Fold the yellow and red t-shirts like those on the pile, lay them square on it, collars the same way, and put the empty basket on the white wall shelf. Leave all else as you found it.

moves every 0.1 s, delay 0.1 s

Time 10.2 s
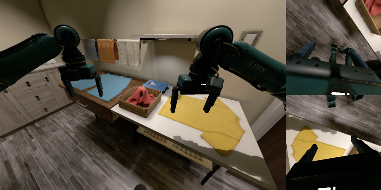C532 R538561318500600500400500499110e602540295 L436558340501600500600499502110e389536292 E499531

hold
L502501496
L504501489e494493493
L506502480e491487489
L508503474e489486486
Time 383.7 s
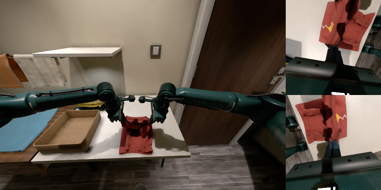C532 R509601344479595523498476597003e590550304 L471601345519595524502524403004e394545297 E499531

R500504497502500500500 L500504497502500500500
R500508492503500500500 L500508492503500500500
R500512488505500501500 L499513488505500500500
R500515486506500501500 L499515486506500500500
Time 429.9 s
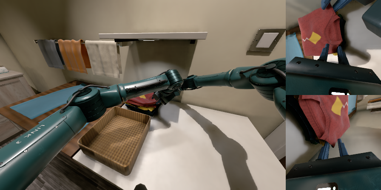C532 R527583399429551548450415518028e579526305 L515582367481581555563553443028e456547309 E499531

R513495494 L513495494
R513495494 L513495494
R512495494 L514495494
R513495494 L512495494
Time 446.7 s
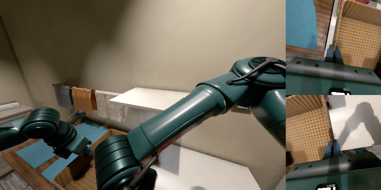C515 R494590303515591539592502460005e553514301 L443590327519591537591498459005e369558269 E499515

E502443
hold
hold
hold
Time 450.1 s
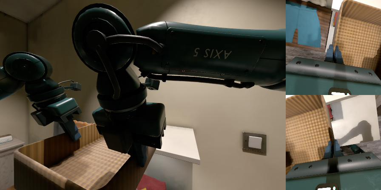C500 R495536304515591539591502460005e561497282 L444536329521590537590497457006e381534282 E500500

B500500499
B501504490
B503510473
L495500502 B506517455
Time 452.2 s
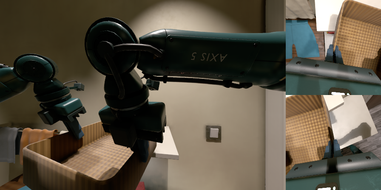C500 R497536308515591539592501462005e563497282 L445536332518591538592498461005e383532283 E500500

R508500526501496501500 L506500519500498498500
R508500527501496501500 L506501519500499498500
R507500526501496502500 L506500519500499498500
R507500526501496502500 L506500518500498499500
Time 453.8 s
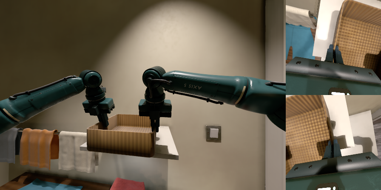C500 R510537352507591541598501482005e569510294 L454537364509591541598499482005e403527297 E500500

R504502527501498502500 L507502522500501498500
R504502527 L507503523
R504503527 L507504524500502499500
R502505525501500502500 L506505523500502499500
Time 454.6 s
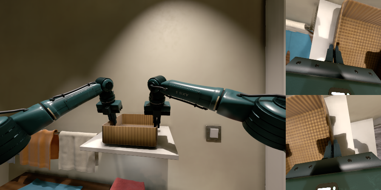C500 R515541371505591541599501485005e562516300 L458540382508590542599499485005e418527304 E500500

R498503502 L502504501
R497502500 L502503499
R497503500 L502503499
R498503500 L502504500
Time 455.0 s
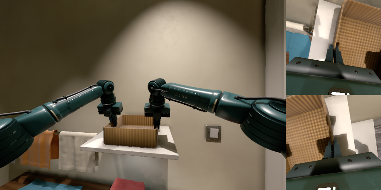C500 R515543373505591541599501485005e562517301 L458542384507590542599499485005e418528305 E500500

R498503500 L502505500
R498504501 L502506500
R497505501
L502507500
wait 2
R498505501501500501514 L502506500499503498515
R498504501501500501504 L502506500499503498504
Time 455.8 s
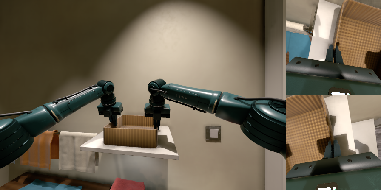C500 R515543373505591541599501485005e563517301 L458542384507590542599499485005e418529305 E500500

R497504501500500502516 L500502502500502499511
R498499500 L499498501
R499498499501500501523 L500497500501500499513
R500498499 L500498500
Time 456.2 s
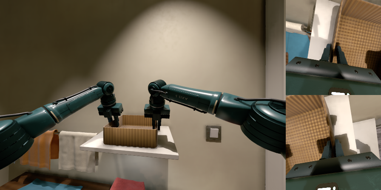C500 R514544374504591541599502485018e563517301 L459544384509591541599498483021e418529305 E500500

R500498500500500500511 L499499501500500500508
L500499501
hold
hold
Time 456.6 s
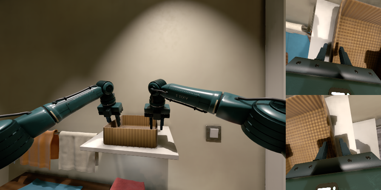C500 R514543374504591541599503485038e563517301 L459543384510590542598497483038e418529305 E500500

hold
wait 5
R500492499 L499493499
R500483498500500500504 L499484498500500500504
R499474495 L500475495
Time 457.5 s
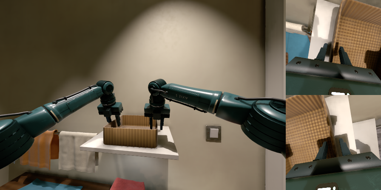C500 R514542373504591541599503485038e563517300 L458542384510590542599497483038e418529305 E500500

R499470492 L499471492e510482493
R498473487 L498474487
R496480482 L497480482
R495489477 L496488477
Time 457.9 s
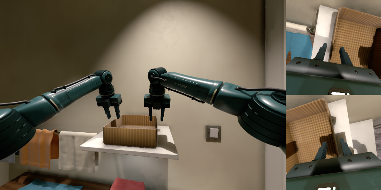C500 R514531370503591541599503485042e559512298 L458531380510590542599497483042e421522303 E500500

R495495473500500500505 L495494473500500500505
R494497469e514489489 L494497469
R493498466500500500504 L494497466500500500506
R494498465 L493498465
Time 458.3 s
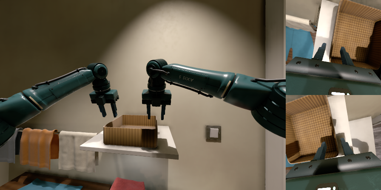C500 R511528359504591542599503486047e564508294 L456527369510590542598497483047e412522299 E500500

R496499466 L493499466e475500487
R498500467499500500500 L492500469e477500486
R500501468499500500504 L492500470500500500504e478499484
R500501468 L491500470e479497482
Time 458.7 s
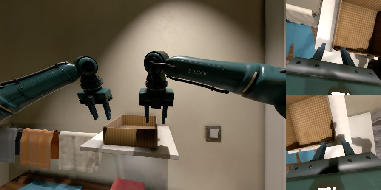C500 R509527344504591542599503485051e569505289 L453527355509590542599498483051e401522294 E500500

R500501468 L491501469e479494479
R501502468 L490502470e481497481
R502502468500500500503 L490502470499500500503e482502483
R503503468 L489503471e483505486
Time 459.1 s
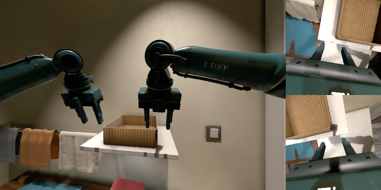C500 R509528331504591542599503486055e575503285 L449528342510590542599498483055e392521285 E500500

R503504469 L488503471e483505485
R504504470499500500500 L488504473e483505484
R504504472499500500503 L489504476500500500503e485503483
R504503478 L491503480e488503486
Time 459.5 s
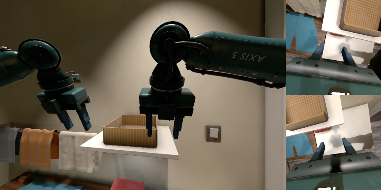C500 R510529318504591542599503486058e579501281 L444529330510590542599497483058e385523279 E500500

R503503484 L493503485e492503490
R502502492 L496502493
hold
R500500500
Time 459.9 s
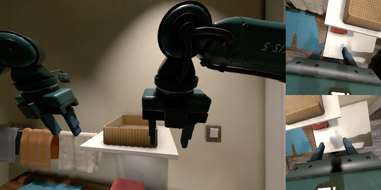C500 R512530310504591542599503486061e582501279 L441530324510590542599497483061e381524274 E500500

hold
hold
hold
hold
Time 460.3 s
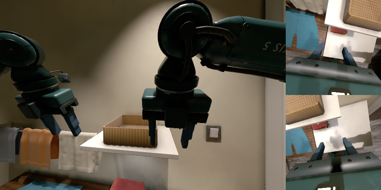C500 R512530310504591542599503486061e582500279 L441530324510590542598497483061e381524274 E500500

hold
hold
hold
hold
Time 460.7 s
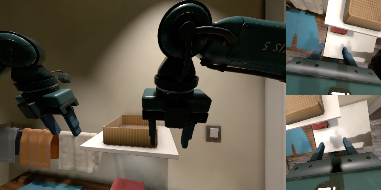C500 R512530310504591542599503486061e582500278 L441530324510590542598497483061e381524274 E500500

hold
hold
hold
hold
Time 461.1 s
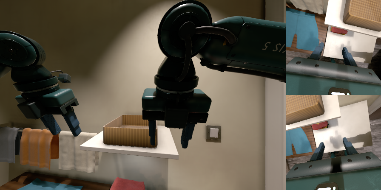C500 R512530310504591542599503486061e582500278 L441530324510590542598497483061e381524274 E500500

done
